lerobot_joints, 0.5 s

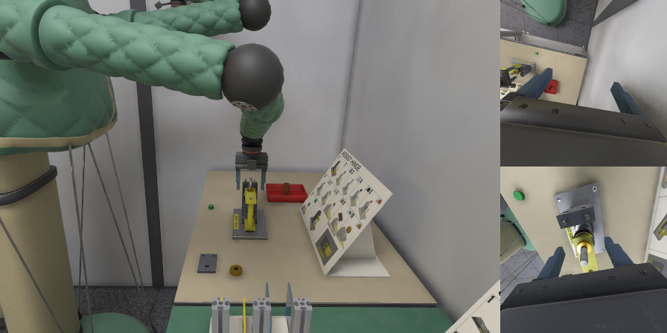R joints 83 18 -113 106 -104 68 1, 623 82 151, 0 0 -100, 100 1 0, 74. L joints 99 -7 63 137 64 102 46, 302 578 640, 0 0 -100, 0 100 0, 110. Torso joints 865. Base. Camera 586 -992 602, 3 94 -33, 100 -2 3
{"right_j1.pos": 83.5, "right_j2.pos": 18.2, "right_j3.pos": -113.2, "right_j4.pos": 105.8, "right_j5.pos": -104.2, "right_j6.pos": 67.8, "right_j7.pos": 1.4, "right_grip.pos": 68, "left_j1.pos": 98.5, "left_j2.pos": -7.3, "left_j3.pos": 63.3, "left_j4.pos": 136.9, "left_j5.pos": 63.8, "left_j6.pos": 102.3, "left_j7.pos": 45.6, "left_grip.pos": 100, "t1.pos": 864.6, "forward.pos": 0.0, "left.pos": 0.0, "turn_left.pos": 0.0}

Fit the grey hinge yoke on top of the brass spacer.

{"right_j1.pos": 88.0, "right_j2.pos": 22.0, "right_j3.pos": -111.0, "right_j4.pos": 112.4, "right_j5.pos": -101.0, "right_j6.pos": 70.7, "right_j7.pos": 2.2, "right_grip.pos": 68, "left_j1.pos": 98.6, "left_j2.pos": -7.3, "left_j3.pos": 63.3, "left_j4.pos": 137.0, "left_j5.pos": 63.7, "left_j6.pos": 102.3, "left_j7.pos": 45.5, "left_grip.pos": 100, "t1.pos": 864.3, "forward.pos": 0.0, "left.pos": 0.0, "turn_left.pos": 0.0}
